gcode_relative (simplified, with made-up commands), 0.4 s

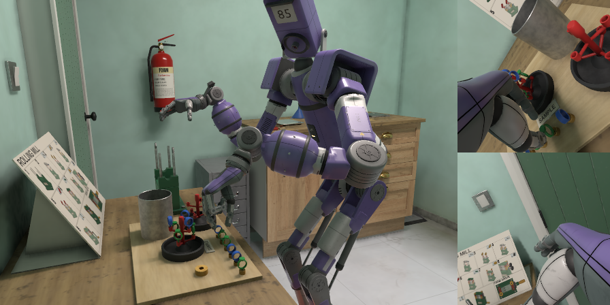R 528 -214 1079, 47 74 -49, 88 -45 16, 96, tips 15 -12 123, 21 106 124, 4 106 125, -13 107 122. L 507 346 865, 0 36 -93, -100 -1 0, 10, tips 15 -29 125, 15 -65 126, 6 -43 74, -10 -40 66. Base. Camera 707 1115 1224, -28 -94 -22, -96 29 -3

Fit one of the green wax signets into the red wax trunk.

T2 G91 G1 X-0.8 Y4.3 Z-13.4 A0.0 B0.0 C0.0 S0.0
T2 M100 (thumb) 0.1 -5.2 0.1
T2 M100 (index) 0.7 6.1 0.2
